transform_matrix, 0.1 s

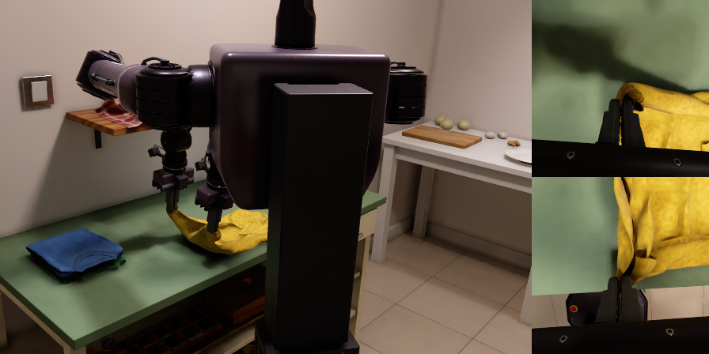R 415 92 891, 11 12 -99, 56 -83 -4, 3. L 565 189 891, 10 7 -99, 55 -83 0, 3. Base. Camera -876 281 1492, 92 -23 -33, -23 -97 4
right matrix: 0.825 0.556 0.106 0.415 0.545 -0.831 0.116 0.092 0.152 -0.037 -0.988 0.891; gripper: 0.003
left matrix: 0.827 0.553 0.098 0.565 0.549 -0.833 0.067 0.189 0.119 -0.002 -0.993 0.891; gripper: 0.003
base: 0.000 0.000 0.000

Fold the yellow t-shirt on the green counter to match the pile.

right matrix: 0.824 0.556 0.107 0.415 0.545 -0.830 0.115 0.092 0.153 -0.037 -0.988 0.891; gripper: 0.000
left matrix: 0.827 0.554 0.098 0.565 0.549 -0.833 0.067 0.189 0.119 -0.002 -0.993 0.891; gripper: 0.000
